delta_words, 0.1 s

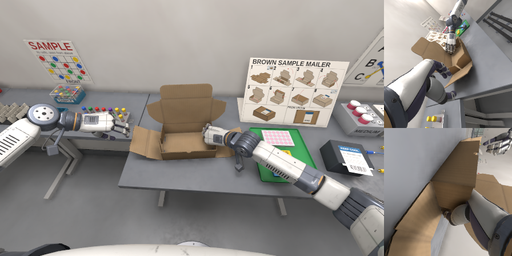R 90 597 460, 2 61 79, -100 3 0, 0, tips 16 41 122, 23 54 125, 4 54 124, -12 55 121, -28 53 109. L -279 499 377, 26 93 26, -94 30 -14, 45, tips 15 -17 124, 24 -77 125, 6 -77 125, -10 -40 66, -22 -40 59. Base. Head 3 50. Camera 620, 0 77 64, 100 0 0

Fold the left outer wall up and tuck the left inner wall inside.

R right 1 down 6 away 1 tipaway 0t503521491i496486494m500495497r500498499l500499499 L left 23 down 11 near 4 tipnear 2 tipright 3 open 1t500501500i500500500m500500500r500500499l500500500 B500500500
